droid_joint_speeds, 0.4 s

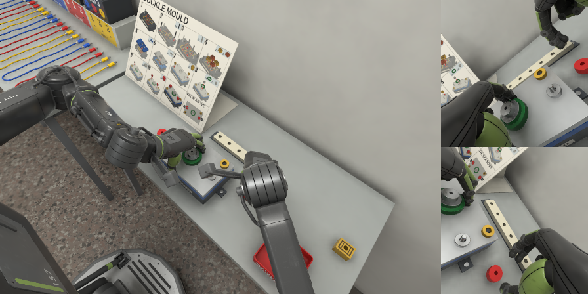R joints 60 44 -54 112 -123 77 -152, 498 -136 88, 0 0 -100, 87 50 0, 41, tips 15 19 124, 23 75 125, 6 75 125, -10 40 66, -22 40 59. L joints 73 26 -84 123 30 -99 88, 445 32 67, 14 0 -99, -99 1 -14, 85, tips 15 3 124, 24 -97 125, 6 -98 125, -10 -40 66, -21 -39 59. Torso joints 321. Base. Camera 219 -259 649, 45 36 -82, 67 -74 4

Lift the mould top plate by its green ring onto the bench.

[0.00, 0.00, 0.00, 0.00, 0.00, 0.00, 0.00, 0.57, 0.000, 0.000, 0.000, 0.000, 0.000, 0.000, 0.000, 0.000, 0.000, 0.000, 0.000, 0.000, 0.000, 0.000, 0.000, 0.00, 0.00, 0.00, 0.00, 0.00, 0.00, 0.00, 0.30, 0.009, -0.129, -0.027, -0.004, 0.047, 0.000, -0.001, 0.041, -0.006, 0.000, 0.001, -0.008, 0.002, 0.001, -0.006, 0.000, 0.000, 0.000, 0.000]
